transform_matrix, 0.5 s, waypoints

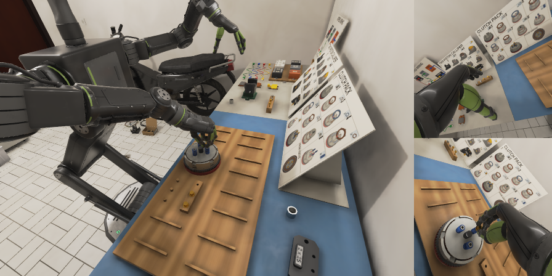R 478 -93 111, 11 4 -99, 88 46 12, 0, tips 15 39 124, 26 57 126, 6 48 123, -10 43 56, -22 42 51. L 495 292 317, 0 0 -100, -100 0 0, 96, tips 15 12 123, 21 -106 124, 4 -106 125, -13 -107 122, -28 -104 102. Base. Camera 624 -566 505, -23 77 -60, 97 24 -7
right matrix: -0.462 0.880 0.108 0.478 0.887 0.460 0.044 -0.093 -0.011 0.116 -0.993 0.111; gripper: 0.000; thumb: 0.015 0.039 0.124; index: 0.026 0.057 0.126; middle: 0.006 0.048 0.123; ring: -0.010 0.043 0.056; little: -0.022 0.042 0.051
left matrix: 0.000 -1.000 -0.002 0.495 -1.000 0.000 0.000 0.292 0.000 0.002 -1.000 0.317; gripper: 0.096; thumb: 0.015 0.012 0.123; index: 0.021 -0.106 0.124; middle: 0.004 -0.106 0.125; ring: -0.013 -0.107 0.122; little: -0.028 -0.104 0.102
base: 0.000 0.000 0.000

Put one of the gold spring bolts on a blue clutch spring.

right matrix: -0.462 0.880 0.105 0.480 0.887 0.460 0.044 -0.094 -0.010 0.114 -0.993 0.108; thumb: 0.023 0.053 0.119; index: 0.021 0.042 0.120; middle: 0.006 0.046 0.122; ring: -0.011 0.043 0.056; little: -0.022 0.042 0.050
left matrix: 0.000 -1.000 -0.001 0.495 -1.000 0.000 0.000 0.292 0.000 0.001 -1.000 0.317
